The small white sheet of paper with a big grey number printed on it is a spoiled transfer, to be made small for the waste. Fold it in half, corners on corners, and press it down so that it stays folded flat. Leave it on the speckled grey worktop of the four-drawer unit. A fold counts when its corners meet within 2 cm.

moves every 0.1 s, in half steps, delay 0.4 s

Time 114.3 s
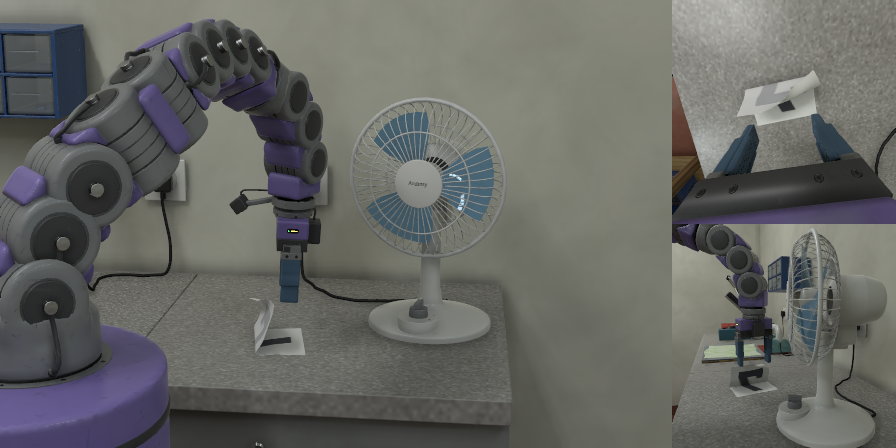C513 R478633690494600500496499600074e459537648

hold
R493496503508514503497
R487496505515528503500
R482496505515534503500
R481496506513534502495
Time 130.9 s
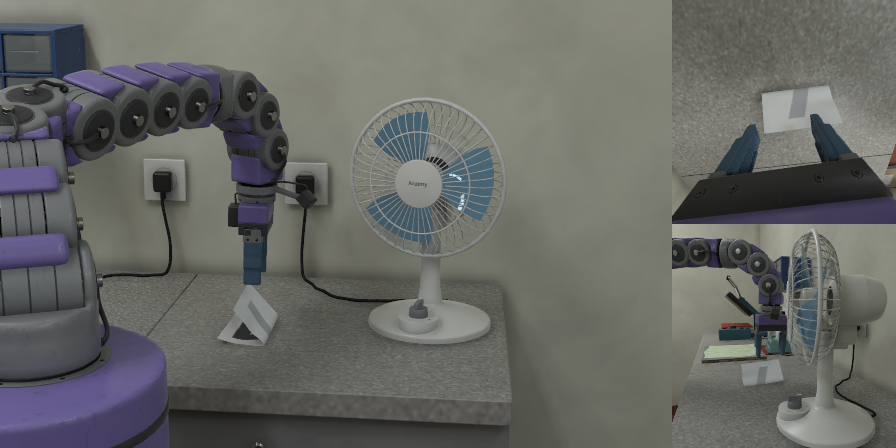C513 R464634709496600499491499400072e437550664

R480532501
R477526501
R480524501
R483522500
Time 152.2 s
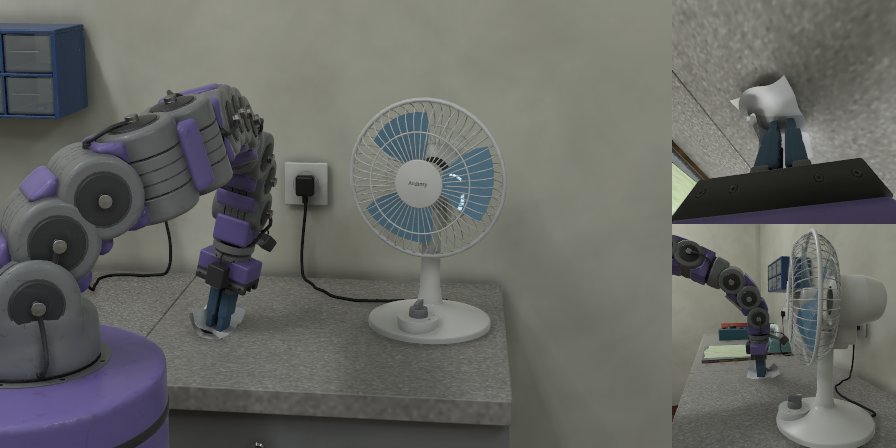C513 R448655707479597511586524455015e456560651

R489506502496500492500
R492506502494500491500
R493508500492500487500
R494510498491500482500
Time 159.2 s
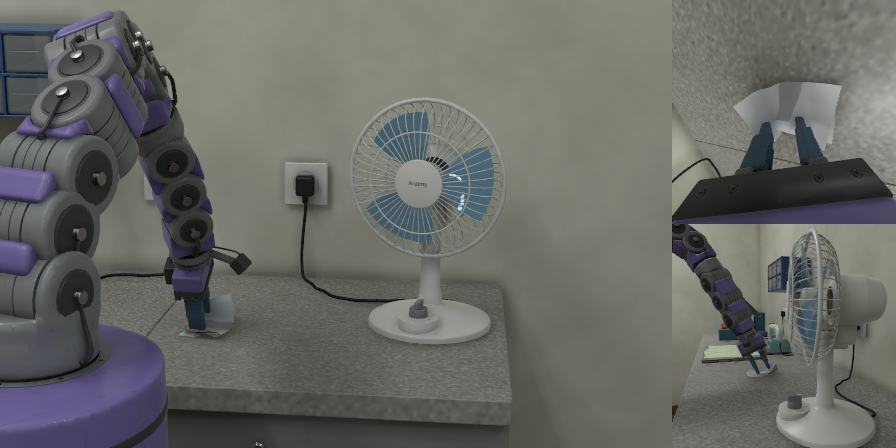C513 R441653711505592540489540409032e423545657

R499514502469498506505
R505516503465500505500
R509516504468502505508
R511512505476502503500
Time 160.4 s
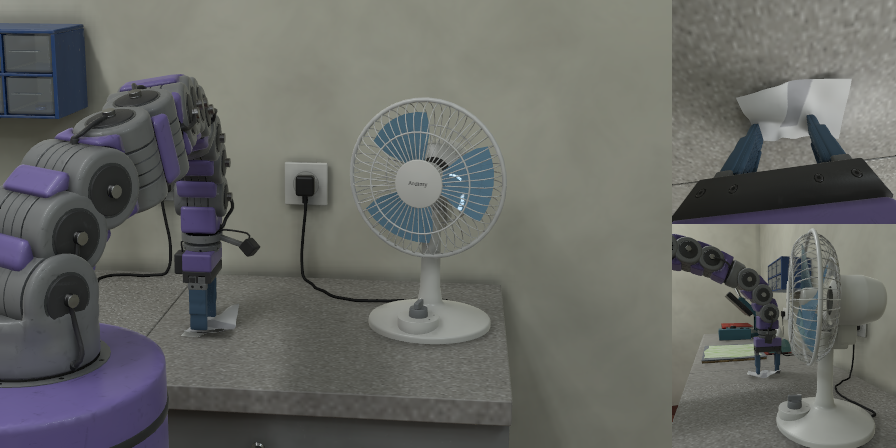C513 R442655715500600499488499401062e438557668

R502478497500500500504
R502458497
R503444495501500498510
R508438488500506500500
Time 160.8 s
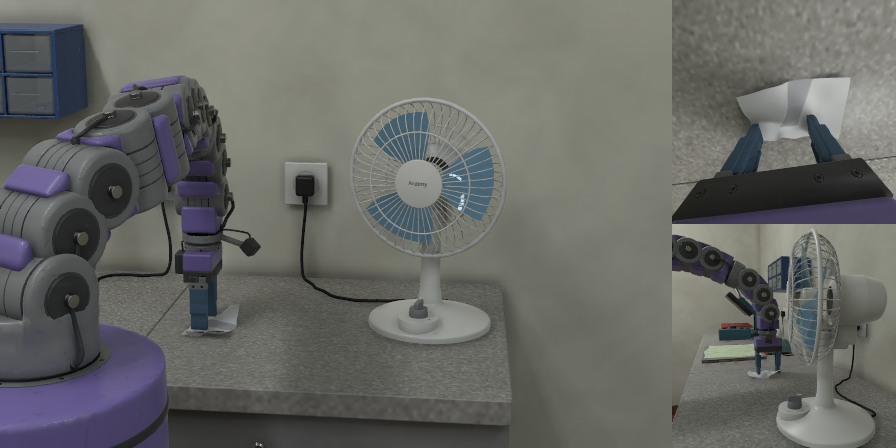C513 R442655715500600500488499401063e438558668

R511440484500510500500
R509458487500508500500
hold
R501496498
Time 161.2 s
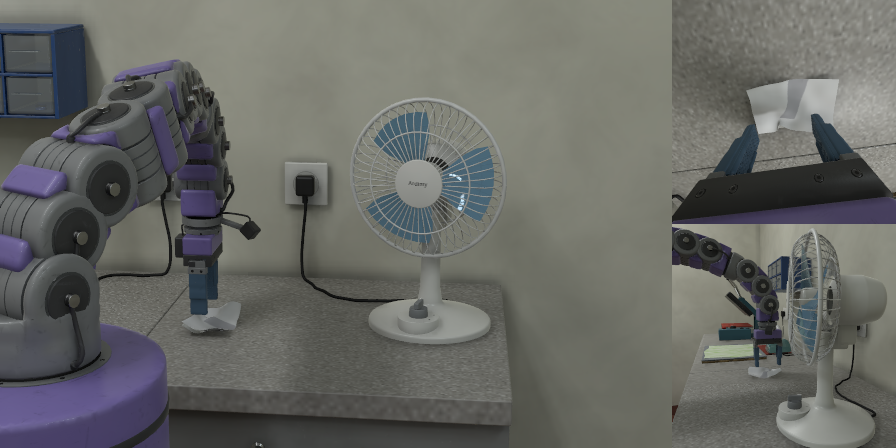C513 R442647715500600500488500401074e437551666

hold
R502496497500498500492
R505500496503484502500
R505502496505470503487
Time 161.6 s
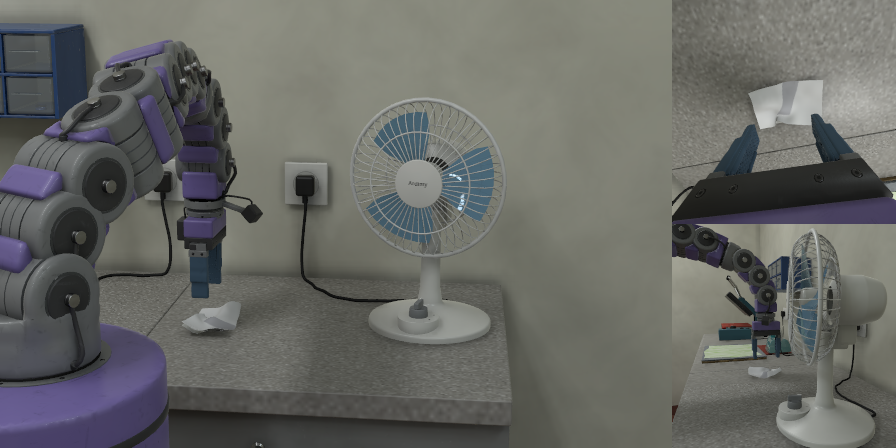C513 R444640713500600500483500401074e436544664

R506500495508464503500
R508500496508464503492
R506502495507464505500
R505504493507462505492
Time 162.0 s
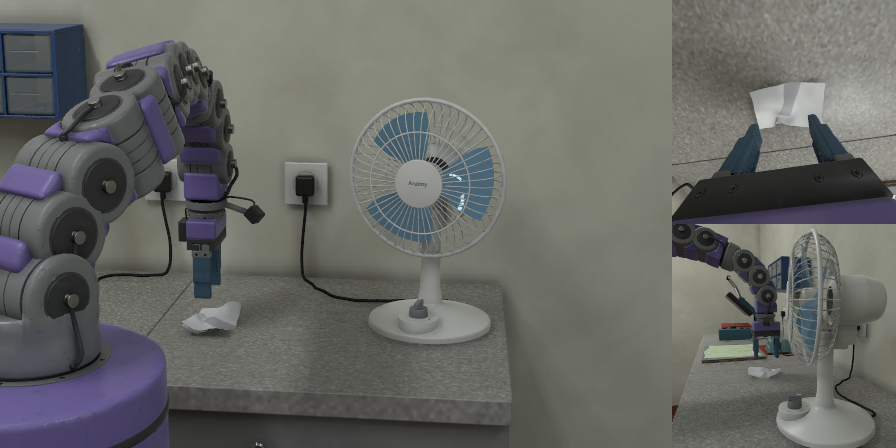C513 R444641713499600501491501400061e437544664

R506502495508462503500
R507500493508464503492
R505502493507464505500
R506502495507464505492
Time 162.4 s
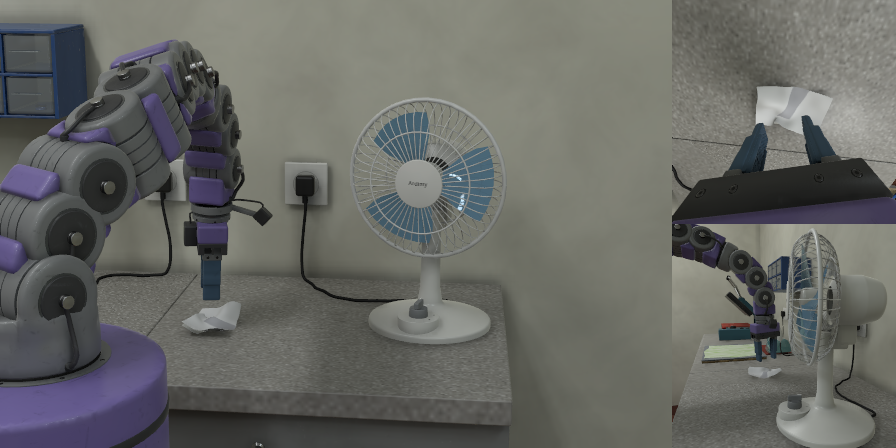C513 R445642713496600505518506402045e439545661

R506502495508464503500
R506500495508464503491
R505502493508464503500
R507502493507464505493
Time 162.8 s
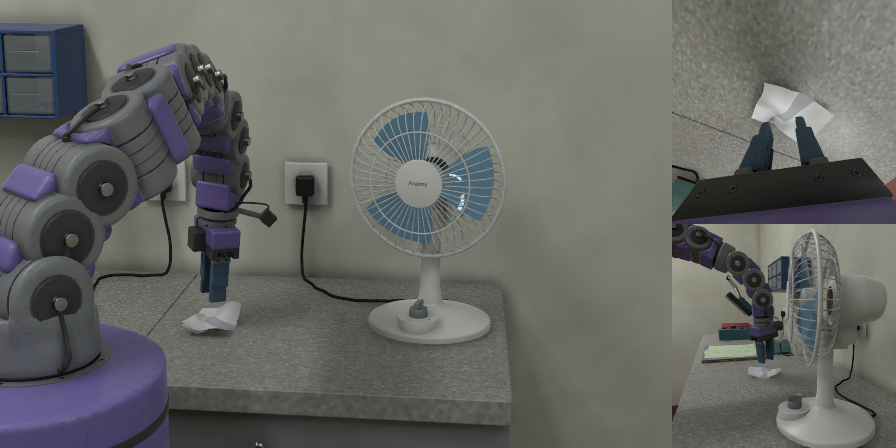C513 R447643712491599508545511411029e442546659

R507502493507464505500
R506502495508464503491
R506502495508464503500
R505506493507466505500
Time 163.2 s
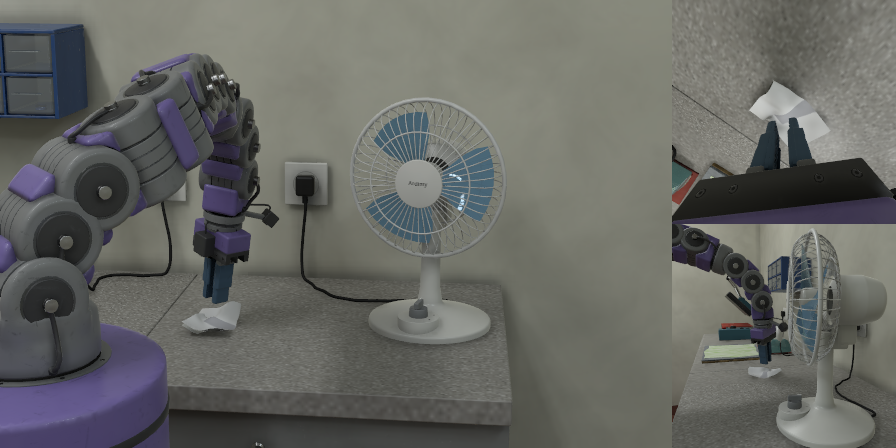C513 R448644711487599510567516427012e447549656

R506520495505480503500
R505538493
R502538494
R499526497500500500500
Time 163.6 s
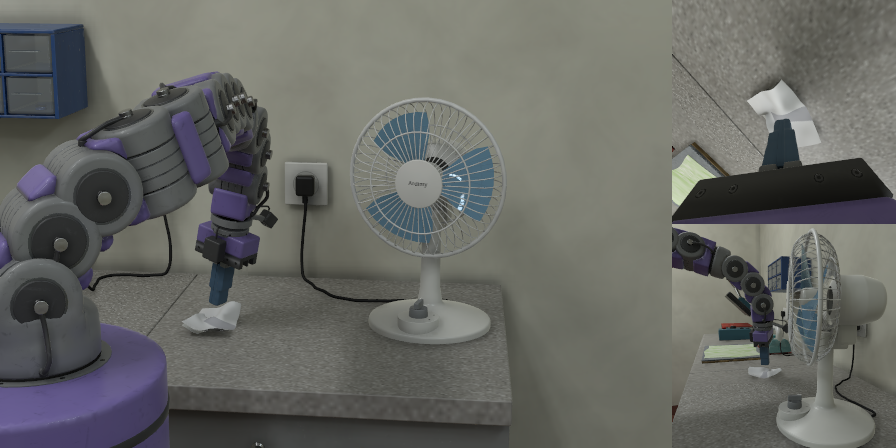C513 R449645710482598510584521449000e454554652

R499518497
R498514499502500501514
R493506503
R489498505502500501526
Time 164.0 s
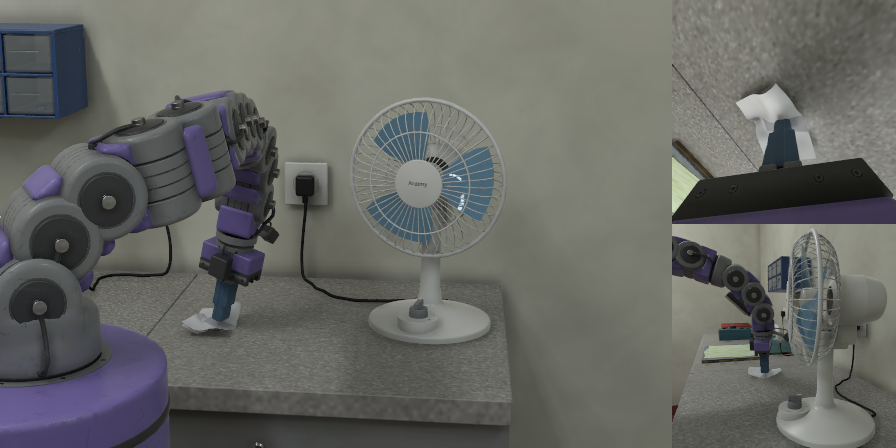C513 R450653709480597510586522454000e457560652

R487500505
R489500505498500499519
R491504503496500495500
R491506503495500489508
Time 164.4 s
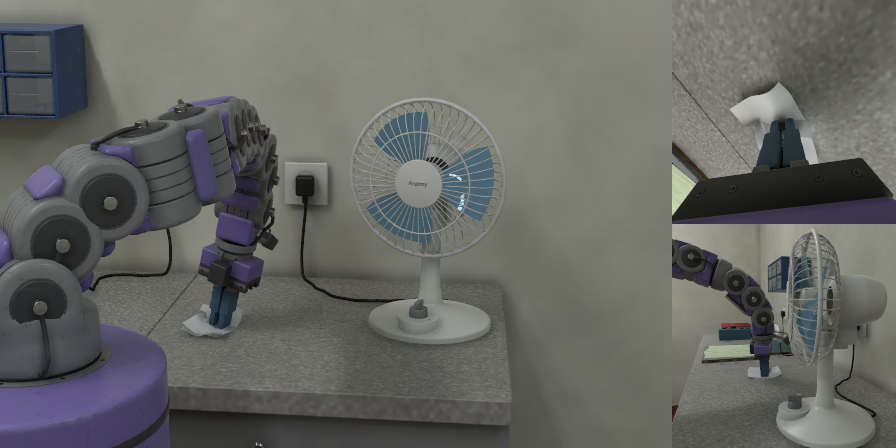C513 R449655710479597511586523455012e458563653

R489506502495500487500
R489508502493500485503
R489508502491500484500
R492510502491500484500
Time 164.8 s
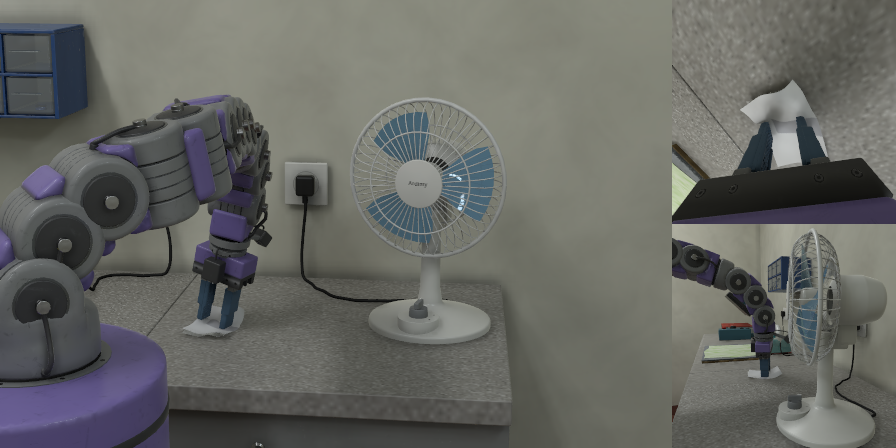C513 R447654711482598509587520454039e455562655

R493508500493500485500
R496508499493500488500
hold
R497504498498500499500
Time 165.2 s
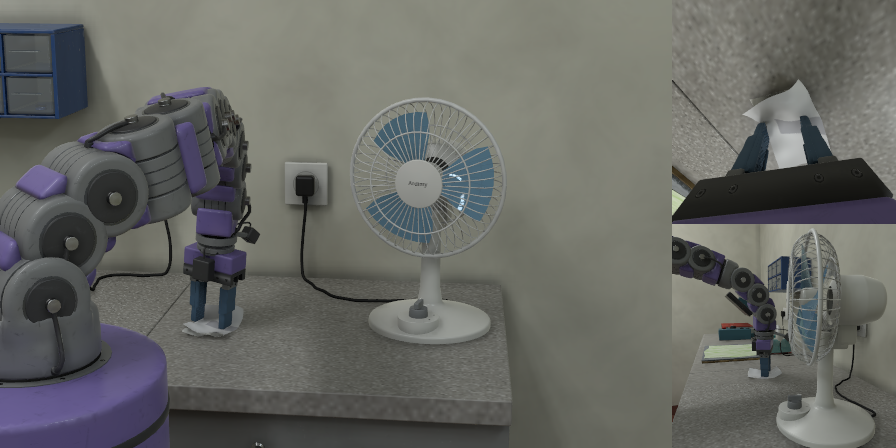C513 R445655712494600503588507454045e447560660

hold
hold
hold
hold
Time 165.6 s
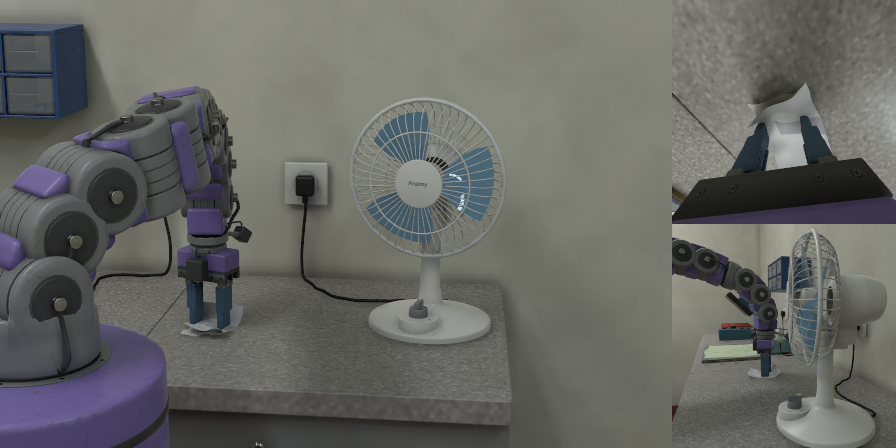C513 R445655712501600500589499454045e442560663

R498492496
R499478494501500503507
R499458497
R502442501502500501523
R504432512500502500500
R506432519500504500500
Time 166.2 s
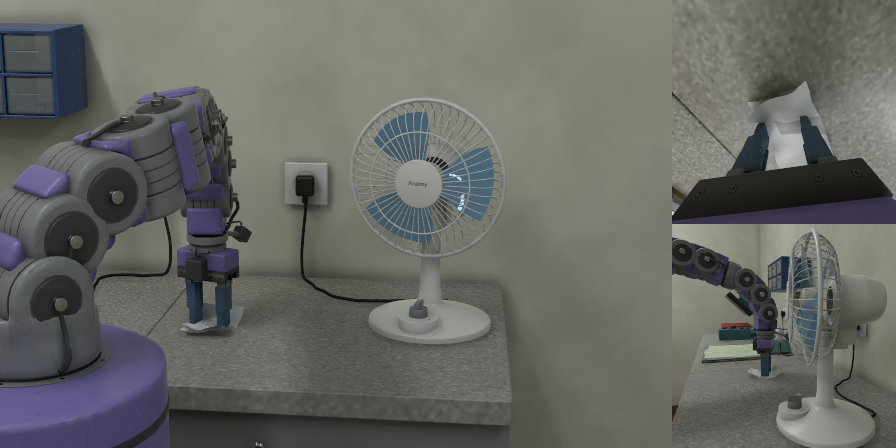C513 R445655712501600500589499454045e442560663

R505458511
R502484501
hold
hold
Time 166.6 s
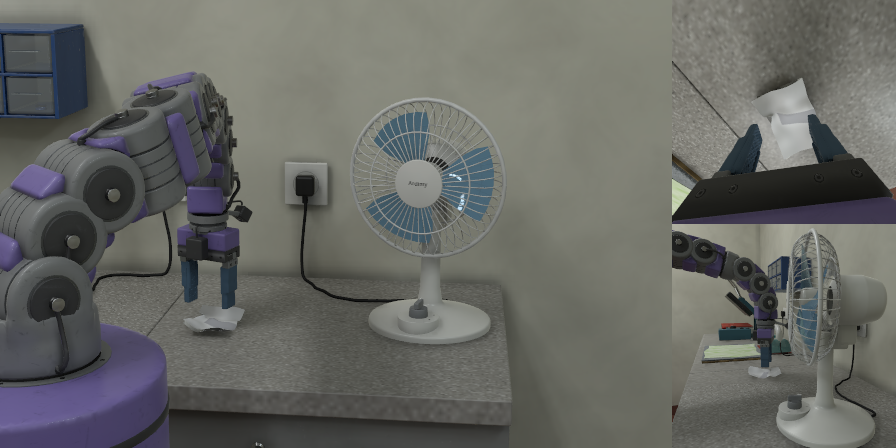C513 R445644714500600500588500453070e442553661

R500500493500516500500
R498502489500530500500
R496502488500534500500
R495500489500534500497
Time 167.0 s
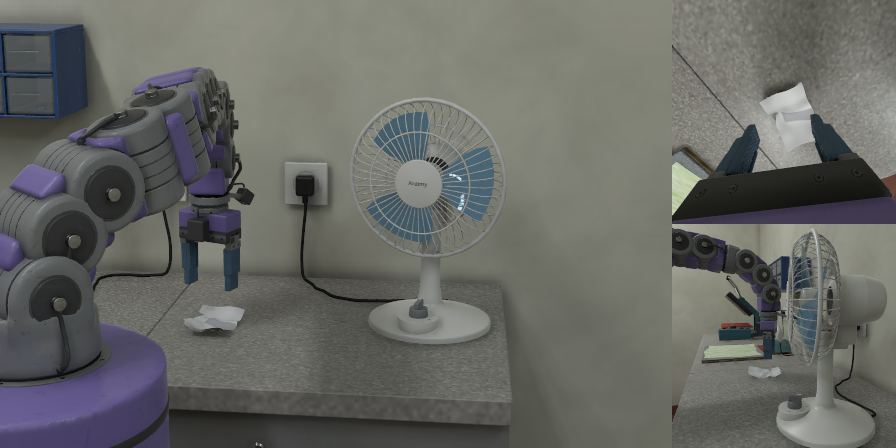C513 R445639716500600500588500452072e443551662

R495500489500534500497
R496502488500534500500
R498502489500534500500
R497500491500534500500
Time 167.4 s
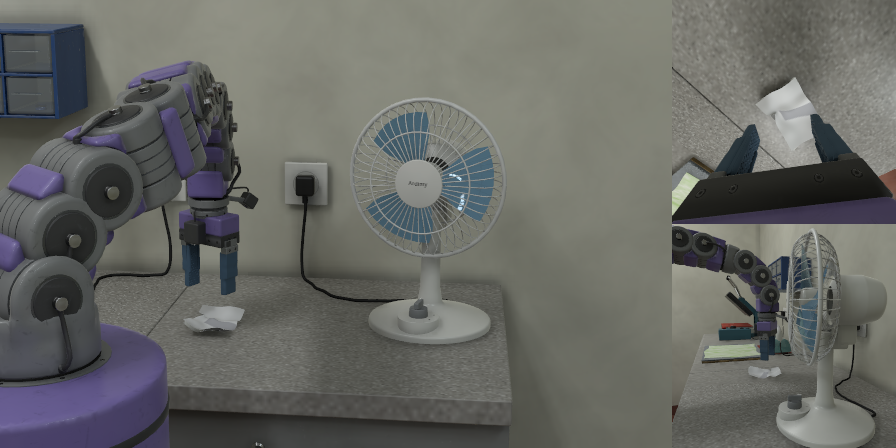C513 R445640714500600500578500437072e441549662

R495502489500534500500
R496502488498534499500
R496500488500534500500
R497500491500536500500
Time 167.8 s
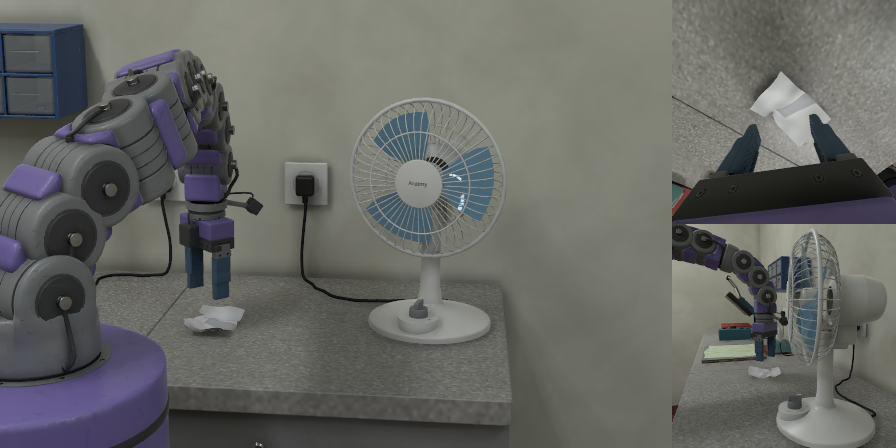C513 R444641712500600500559500419069e438546662

R498500489500536500500
R496504488500534500497
R496502488500534500500
R495502489500534500500
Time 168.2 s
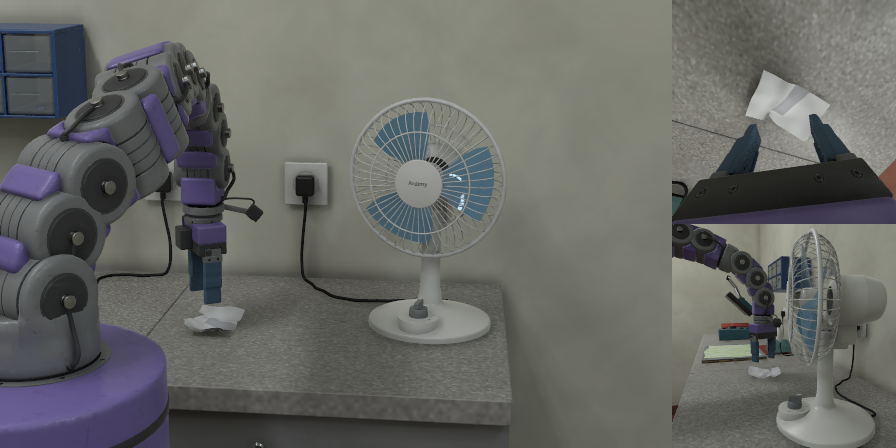C513 R443642710500600500536500407069e435545662

R498502489500534500500
R498506489497532501500
R498518492497520501500
R499530497500506500500
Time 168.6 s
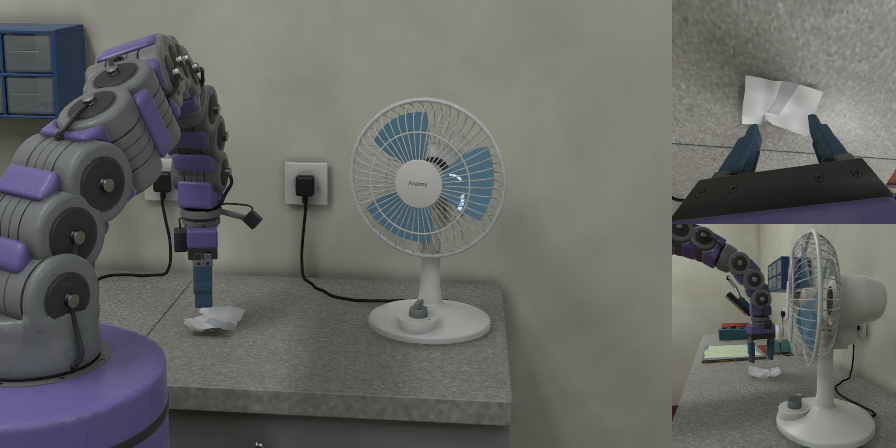C513 R442643709500600501510501401066e433543662

R501532496
R501526496
R501520496
R501518498
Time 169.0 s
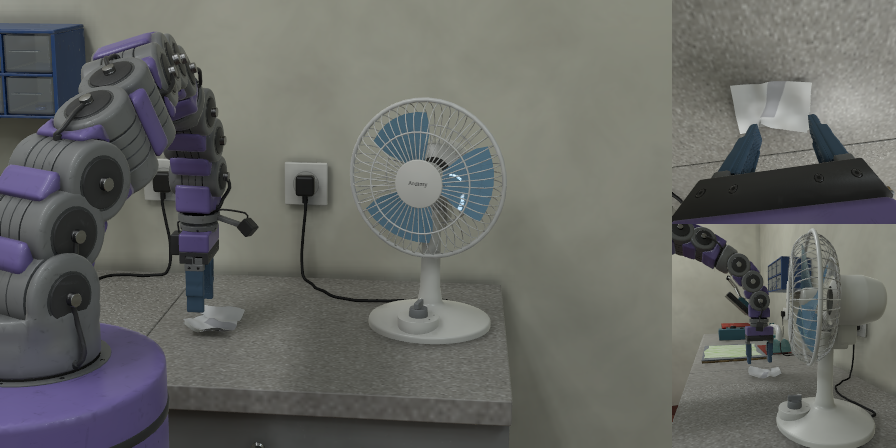C513 R442646707500600499488499401066e433544663

R501518498
R501518498
hold
R501506496
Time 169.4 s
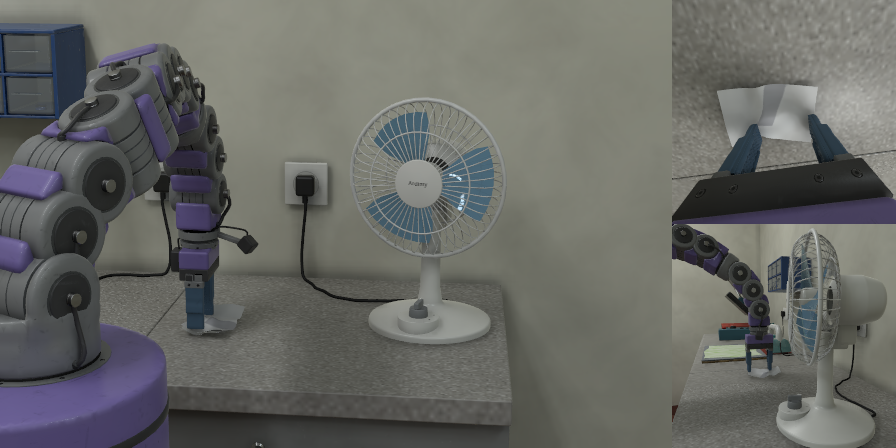C513 R442653707500600500488500401066e433549664

R499506497500500500492
hold
hold
hold
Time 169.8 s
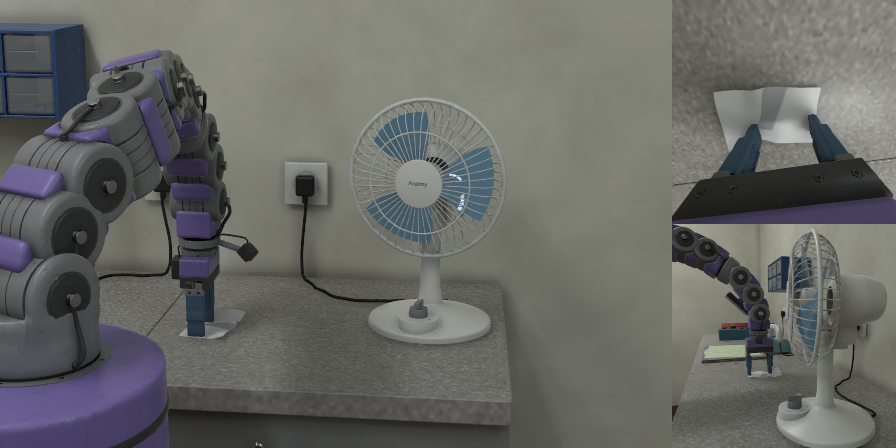C513 R442655707500600500488500401066e434551665

R501506496502500501495
hold
hold
hold
